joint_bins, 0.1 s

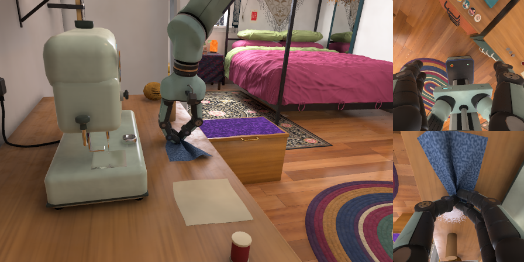R joints 79 16 -8 103 -18 36 -43, 73 -822 23, -9 -16 -98, 71 -71 5, 0, tips 0 -9 176, 15 6 176, -15 2 178. L joints -37 27 -4 76 -48 107 91, 529 -4 372, 0 0 -100, 0 -100 0, 152, tips 0 92 177, 15 -91 178, -15 -91 178. Torso joints 423. Camera 690 -418 320, -81 -46 -36, -50 86 4

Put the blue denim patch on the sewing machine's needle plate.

130 128 129 128 129 129 125 0 128 128 128 128 128 128 128 128 128 128 128 128 128 128 128 128 255 128 128 128 128 128 128 128 128 128 128
